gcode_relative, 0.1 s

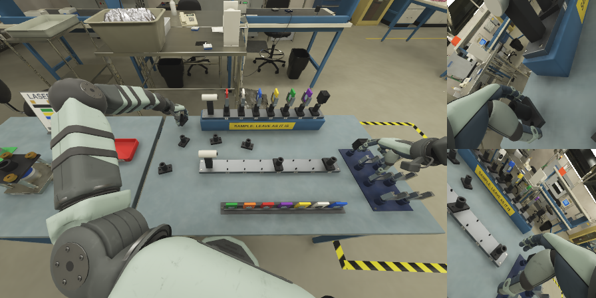R 524 -329 192, -1 0 -100, 93 36 -1, 73, tips 12 -3 104, 20 82 105, 5 82 105, -9 34 56. L 607 435 49, 1 0 -100, -100 8 -1, 54, tips 12 -5 105, 20 -71 105, 5 -71 105, -9 -34 51. Base. Head 20 54. Camera 125 26 597, 55 20 -81, 34 -94 0

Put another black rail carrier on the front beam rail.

T1 G91 G1 X-0.4 Y-0.4 Z0.1 A0.0 B0.0 C0.0 S73.0
T2 G91 G1 X-11.0 Y-18.8 Z11.0 A0.0 B-0.1 C1.1 S39.3
